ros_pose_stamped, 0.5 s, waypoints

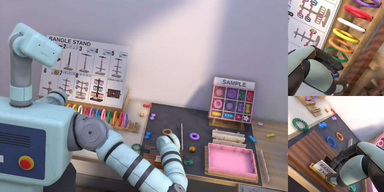R 350 -466 788, 11 -1 -99, 99 -4 11, 11, tips 12 27 105, 19 51 106, 4 50 105. L 510 54 796, 5 34 -94, -100 2 -5, 25, tips 13 -20 104, 18 -58 106, 4 -59 105. Base. Camera -799 -447 1801, 84 7 -53, 13 -99 9
right_pose: {position: {x: 0.3495, y: -0.4658, z: 0.7884}, orientation: {x: 0.720, y: 0.692, z: 0.038, w: 0.043}}
right_gripper: {position: 0.0111}
right_thumb: {thumb_x: 0.0123, thumb_y: 0.0269, thumb_z: 0.1048}
right_index: {index_x: 0.0186, index_y: 0.0508, index_z: 0.1058}
right_middle: {middle_x: 0.0036, middle_y: 0.0505, middle_z: 0.1050}
left_pose: {position: {x: 0.5103, y: 0.0541, z: 0.7958}, orientation: {x: -0.691, y: 0.701, z: 0.103, w: 0.140}}
left_gripper: {position: 0.0254}
left_thumb: {thumb_x: 0.0128, thumb_y: -0.0204, thumb_z: 0.1045}
left_index: {index_x: 0.0177, index_y: -0.0583, index_z: 0.1057}
left_middle: {middle_x: 0.0036, middle_y: -0.0586, middle_z: 0.1052}
base: {forward: 0.0000, left: 0.0000, turn_left: 0.000}

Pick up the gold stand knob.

right_pose: {position: {x: 0.3713, y: -0.4844, z: 0.8168}, orientation: {x: 0.720, y: 0.691, z: 0.038, w: 0.043}}
right_gripper: {position: 0.0366}
right_thumb: {thumb_x: 0.0124, thumb_y: 0.0146, thumb_z: 0.1038}
right_index: {index_x: 0.0176, index_y: 0.0644, index_z: 0.1050}
right_middle: {middle_x: 0.0036, middle_y: 0.0635, middle_z: 0.1050}
left_pose: {position: {x: 0.5108, y: 0.0540, z: 0.7959}, orientation: {x: -0.691, y: 0.701, z: 0.103, w: 0.140}}
left_gripper: {position: 0.0257}
left_thumb: {thumb_x: 0.0129, thumb_y: -0.0197, thumb_z: 0.1047}
left_index: {index_x: 0.0176, index_y: -0.0588, index_z: 0.1056}
left_middle: {middle_x: 0.0036, middle_y: -0.0589, middle_z: 0.1054}
base: {forward: -0.0002, left: 0.0001, turn_left: 0.000}
